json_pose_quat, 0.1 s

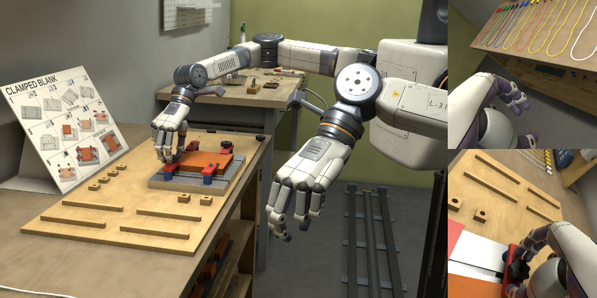R 619 -207 86, 2 3 -100, 63 77 3, 40, tips 15 19 124, 24 74 126, 6 74 125, -10 41 66, -22 39 60. L 505 413 167, 4 0 -100, -85 -53 -4, 32, tips 15 -23 124, 23 -70 126, 6 -70 125, -10 -40 66, -22 -39 59. Base. Camera 752 1081 494, -20 -94 -29, -98 20 3
{"right": {"position": [0.619, -0.207, 0.086], "rotation": [0.004, 0.336, 0.942, 0.016], "gripper": 0.040, "thumb": [0.015, 0.019, 0.124], "index": [0.024, 0.074, 0.126], "middle": [0.006, 0.074, 0.125], "ring": [-0.010, 0.041, 0.066], "little": [-0.022, 0.039, 0.060]}, "left": {"position": [0.505, 0.413, 0.167], "rotation": [0.012, -0.874, 0.486, -0.017], "gripper": 0.032, "thumb": [0.015, -0.023, 0.124], "index": [0.023, -0.070, 0.126], "middle": [0.006, -0.070, 0.125], "ring": [-0.010, -0.040, 0.066], "little": [-0.022, -0.039, 0.059]}, "base": [0.000, 0.000, 0.000]}

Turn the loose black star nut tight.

{"right": {"rotation": [0.002, 0.163, 0.987, 0.016], "thumb": [0.014, 0.020, 0.124], "middle": [0.006, 0.075, 0.126], "ring": [-0.010, 0.041, 0.065], "little": [-0.021, 0.039, 0.060]}, "left": {"position": [0.505, 0.413, 0.166], "little": [-0.021, -0.040, 0.059]}}
